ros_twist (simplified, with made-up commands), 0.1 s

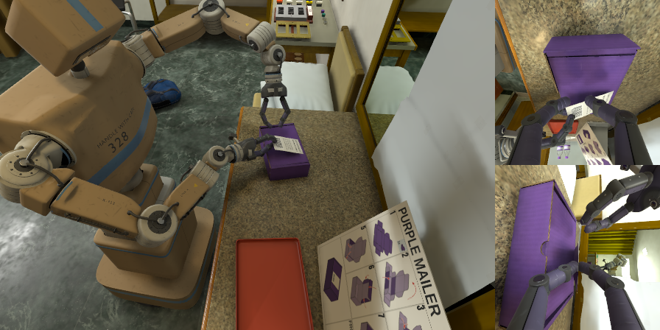R 537 145 107, 70 67 -24, 25 8 97, 0, tips 0 -6 145, 0 7 146. L 534 230 122, 15 -47 -87, 95 31 -1, 22, tips 0 20 146, 0 -19 146. Base. Camera 571 -566 785, -12 65 -75, 99 17 0

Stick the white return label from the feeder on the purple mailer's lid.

right_twist: {linear: {x: -0.005, y: 0.003, z: -0.021}, angular: {x: -0.22, y: 0.67, z: -0.01}}
right_gripper: {position: 0.000}
right_thumb: {thumb_x: 0.000, thumb_y: 0.000, thumb_z: 0.000}
right_index: {index_x: 0.000, index_y: 0.000, index_z: 0.000}
left_twist: {linear: {x: 0.199, y: -0.101, z: -0.037}, angular: {x: 0.00, y: 0.00, z: 0.00}}
left_gripper: {position: 0.022}
left_thumb: {thumb_x: 0.000, thumb_y: 0.000, thumb_z: 0.000}
left_index: {index_x: 0.000, index_y: 0.000, index_z: 0.000}
cmd_vel: {linear: {x: 0.000, y: 0.000}, angular: {z: 0.00}}
